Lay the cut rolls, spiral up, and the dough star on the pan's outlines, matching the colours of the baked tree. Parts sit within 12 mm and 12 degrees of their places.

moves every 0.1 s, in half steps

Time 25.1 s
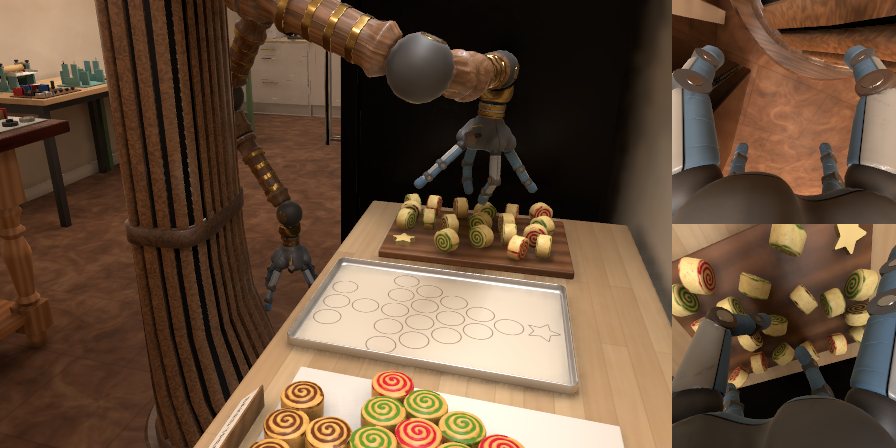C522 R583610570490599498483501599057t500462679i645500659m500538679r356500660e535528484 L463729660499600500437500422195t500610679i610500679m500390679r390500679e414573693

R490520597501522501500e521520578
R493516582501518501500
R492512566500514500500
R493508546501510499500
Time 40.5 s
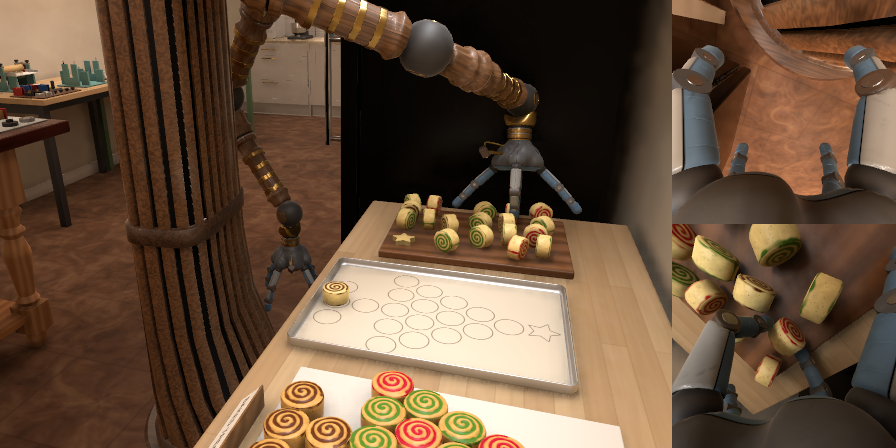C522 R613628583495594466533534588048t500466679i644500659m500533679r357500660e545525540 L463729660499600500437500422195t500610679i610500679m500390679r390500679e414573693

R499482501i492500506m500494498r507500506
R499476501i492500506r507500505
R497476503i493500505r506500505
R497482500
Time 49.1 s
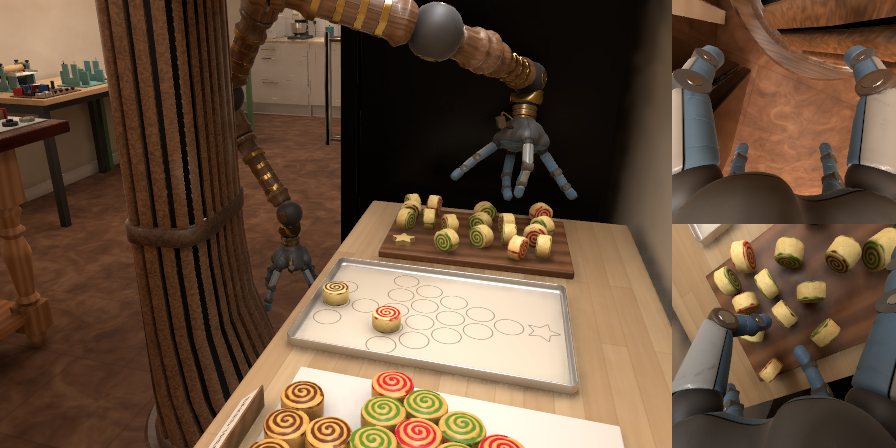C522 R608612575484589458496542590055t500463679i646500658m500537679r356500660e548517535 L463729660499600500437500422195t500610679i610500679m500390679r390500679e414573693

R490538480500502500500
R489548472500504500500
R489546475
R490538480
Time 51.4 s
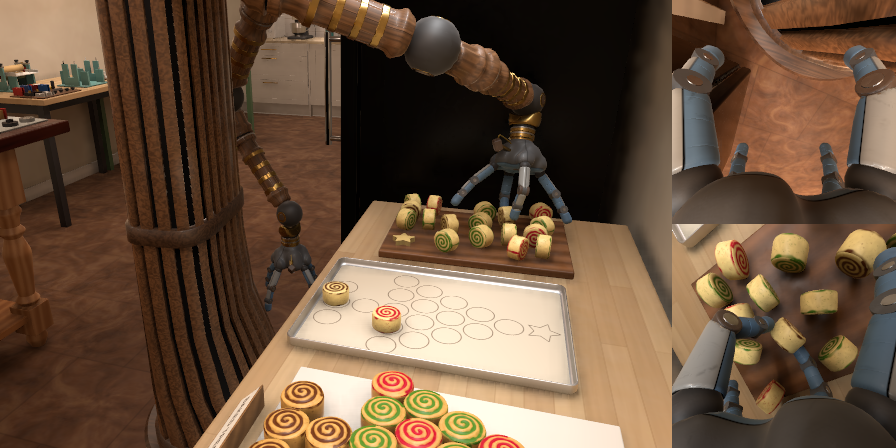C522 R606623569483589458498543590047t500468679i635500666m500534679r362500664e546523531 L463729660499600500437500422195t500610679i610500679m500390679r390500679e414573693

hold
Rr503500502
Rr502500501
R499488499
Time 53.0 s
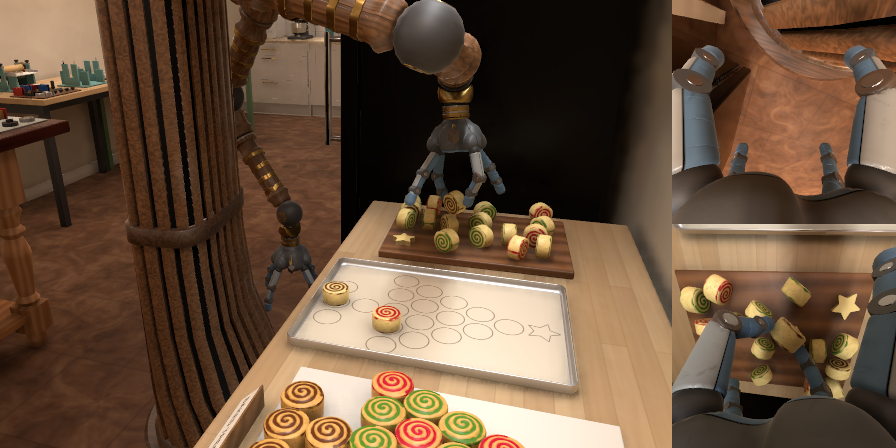C522 R568609555506598479446520582046t500468679i635500666m500533679r365500666e535515473 L463729660499600500437500422195t500610679i610500679m500390679r390500679e414573693

R383500457521450511500e429494391
R385502455521450511500e426488400
R388508456519454512500
R403528458516462512500
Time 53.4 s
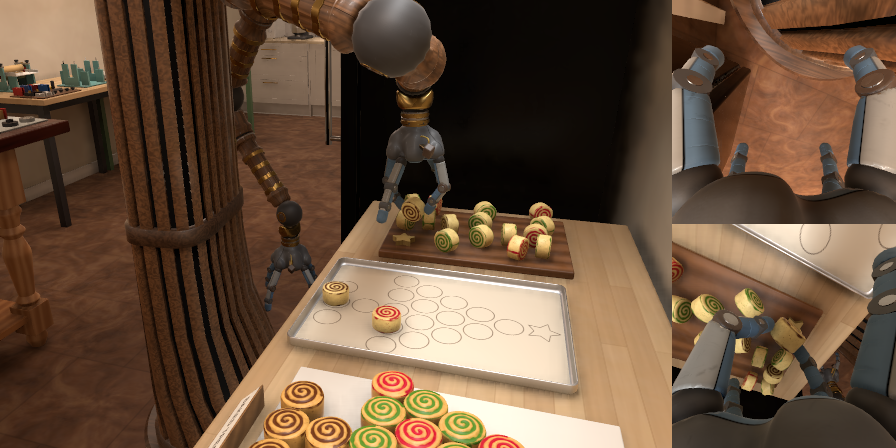C522 R542610546504600496418505558046t500468679i635500666m500533679r365500666e518513451 L463729660499600500437500422195t500610679i610500679m500390679r390500679e414573693

R437562463508478509500
R464580463
R471564456
R470540452500500500500
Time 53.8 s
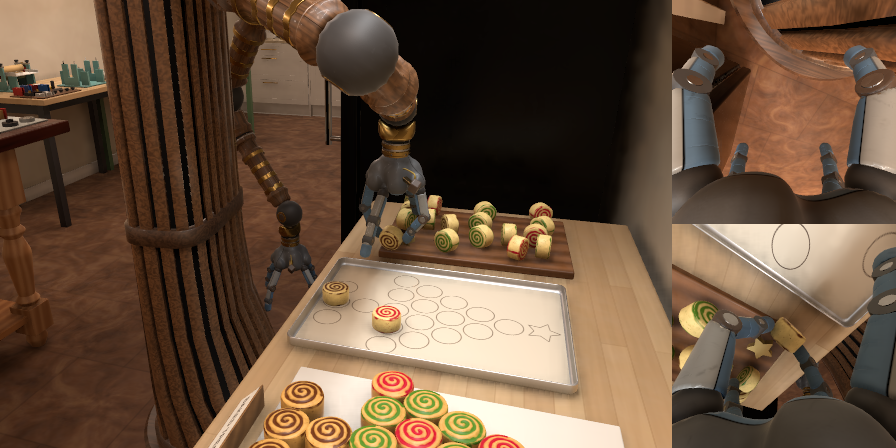C522 R532624537500600500413500549046t500468679i635500666m500533679r365500666e507518443 L463729660499600500437500422195t500610679i610500679m500390679r390500679e414573693

R470528452
R471518453
R471502453
R469486450500504500500
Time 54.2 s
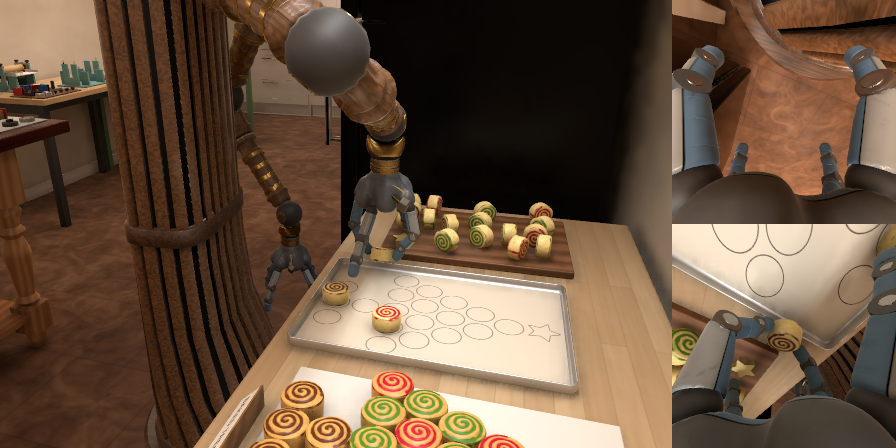C522 R526628527501600501413500549046t500468679i635500666m500533679r365500666e498516435 L463729660499600500437500422195t500610679i610500679m500390679r390500679e414573693

R462474443500518500500
R456472442500536500500
R450482448500558500500
R452492452499570501500i501500500m499496499r499500500
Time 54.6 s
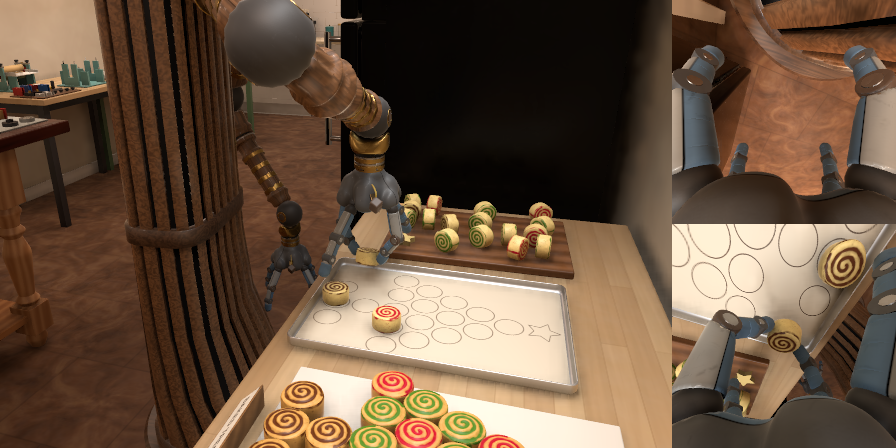C522 R517624514501600501430500571046t500468679i635500666m500533679r365500666e479513425 L463729660499600500437500422195t500610679i610500679m500390679r390500679e414573693

R454500458499568501500
R465512467499554501500
R480528483500530500500i501500499
R489536494500512500500i503500497
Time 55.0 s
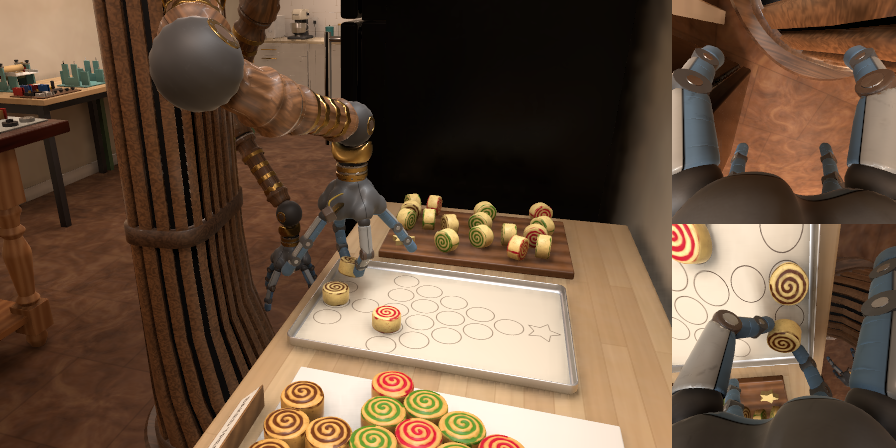C522 R509627507501600501463500593046t500468679i636500666m499533679r364500666e460520422 L463729660499600500437500422195t500610679i610500679m500390679r390500679e414573693

R486532496
R485522498i499500500
R486514496
R492506497
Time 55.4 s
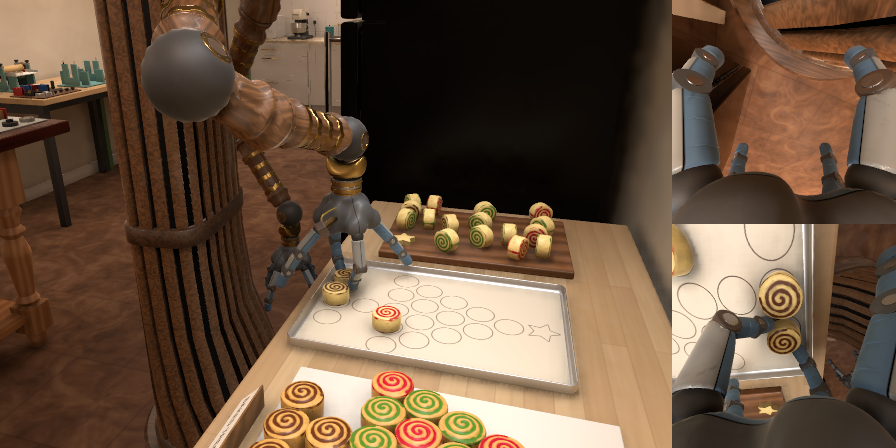C522 R506632506501600501465500594046t500468679i636500665m499533679r364500666e458522422 L463729660499600500437500422195t500610679i610500679m500390679r390500679e414573693

hold
R499500501
Rm502496498
hold
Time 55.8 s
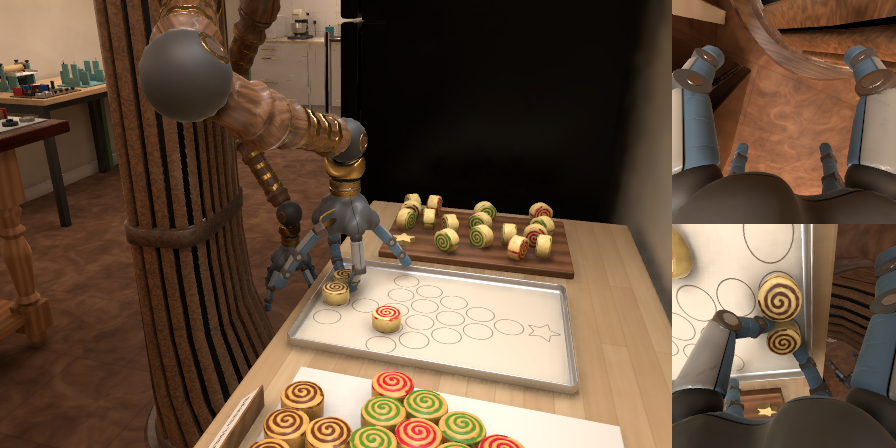C522 R506633505501600501465500594046t500468679i636500665m500533678r364500666e457522422 L463729660499600500437500422195t500610679i610500679m500390679r390500679e414573693

Rt500501500m501498499
Rt500501500m499500500
R499498501t500499500m498501501
R499496501t500498500m499502501
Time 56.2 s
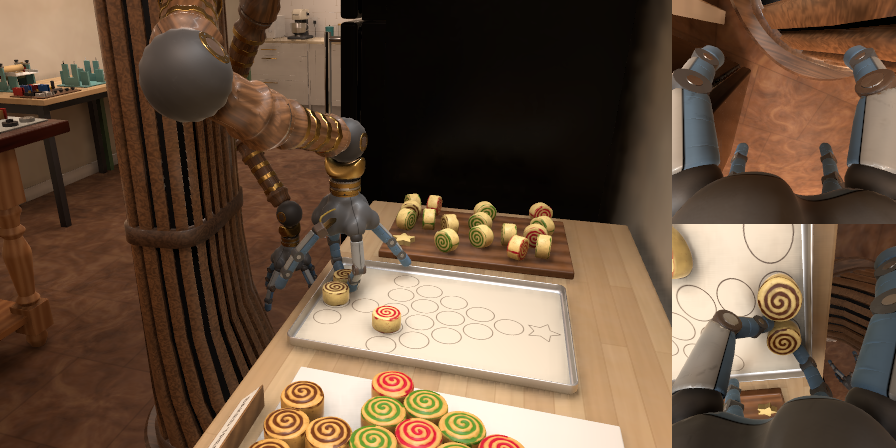C522 R506633505501600501465500594048t500467679i636500665m499534679r364500666e457522422 L463729660499600500437500422195t500610679i610500679m500390679r390500679e414573693

R499490501t500497500m499502500
R499474501t500497500m500503500
R504454510500498500500e507484496
R512434532500490500500i501500499r499500499e535480501
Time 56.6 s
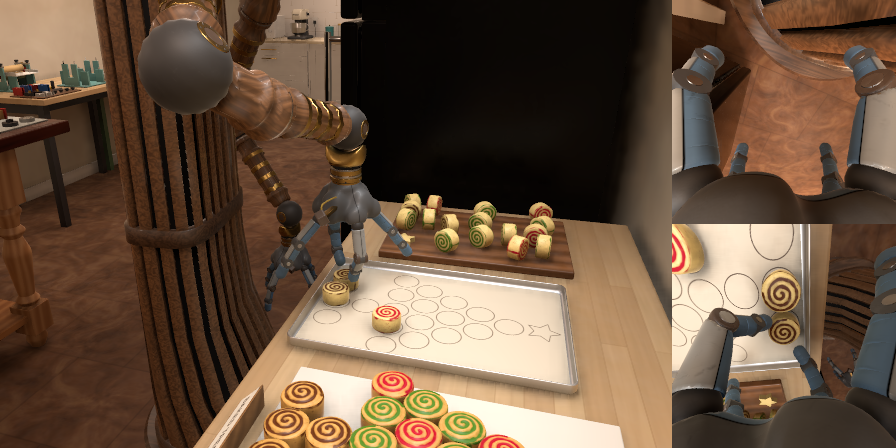C522 R507625507501600501463500593054t500463679i636500665m499537679r364500666e458519421 L463729660499600500437500422195t500610679i610500679m500390679r390500679e414574693

R524430557500482500500i505500496r494500496e574486514
R541448582499474501500i508500494m501500500r492500494e612502529
R550472600499468501500r492500494e633522550
R554488608500464500500i505500496r495500495
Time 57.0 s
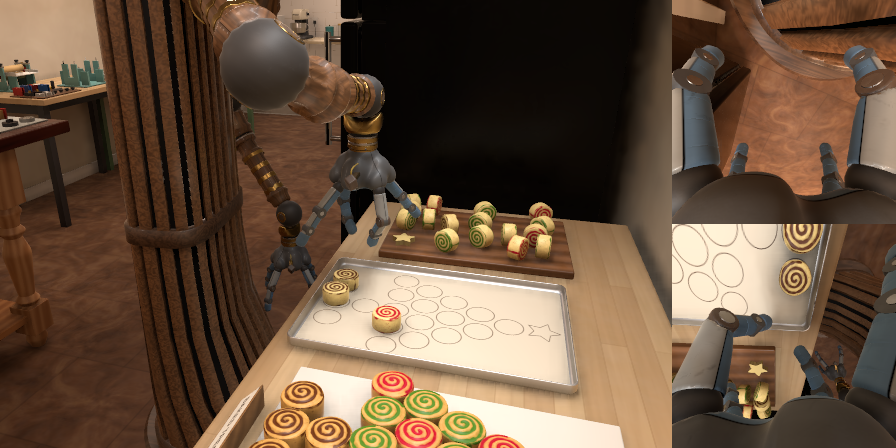C522 R516615525500600500444500583054t500463679i643500660m500537679r356500660e480520428 L463729660499600500437500422195t500610679i610500679m500390679r390500679e414573693

R552496609500464500500i503500497r497500497
R549498606500466500500r497500497
R549498606501466499500i502500499r497500497
R549498606501464499500
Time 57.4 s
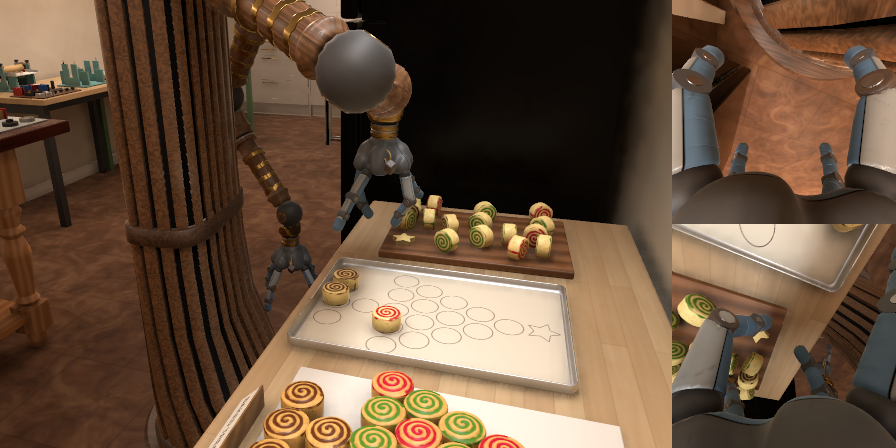C522 R528615549500600500424500565054t500463679i647500657m500537679r358500661e508524446 L463729660499600500437500422195t500610679i610500679m500390679r390500679e414573693

R549500606501464499500r497500497
R551500605501466499500r497500497
R550498600501466499500r497500497
R546498593501468499500
